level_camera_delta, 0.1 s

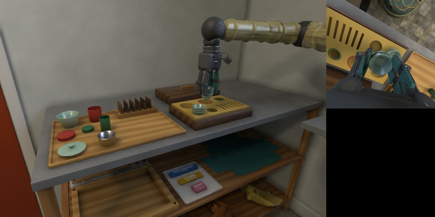R 182 208 763, -1 100 0, -80 -1 -60, 51. Camera 349, 0 36 93, 100 1 0

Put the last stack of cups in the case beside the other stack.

R525517502500509499495
